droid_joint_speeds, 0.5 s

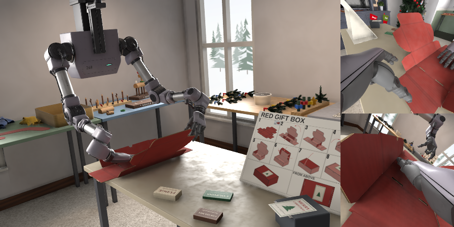R joints 19 0 65 50 -89 -97, 459 -118 727, -1 22 -97, -7 97 22, 29, tips 56 104 74, 30 143 97, 5 154 101, -20 145 97, -44 123 85. L joints 18 16 81 59 -77 -12, 536 234 844, -23 -54 -81, -93 36 2, 96, tips 19 10 124, 26 -106 124, 5 -107 125, -11 -40 68, -27 -37 63. Torso joints 493. Base. Camera 1822 -835 1366, -78 58 -23, 61 79 -9

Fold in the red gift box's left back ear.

[0.00, 0.00, -0.02, 0.00, 0.01, -0.01, 0.72, 0.000, 0.000, 0.000, 0.000, 0.000, 0.000, 0.000, -0.001, 0.003, 0.000, 0.000, 0.000, 0.000, 0.000, 0.000, 0.18, -0.12, -0.38, -0.10, 0.03, -0.12, 0.24, -0.002, -0.029, 0.002, -0.004, 0.037, 0.002, 0.000, 0.032, 0.000, 0.000, 0.000, 0.000, 0.000, 0.000, -0.004, 0.000, 0.000, 0.000, 0.000]
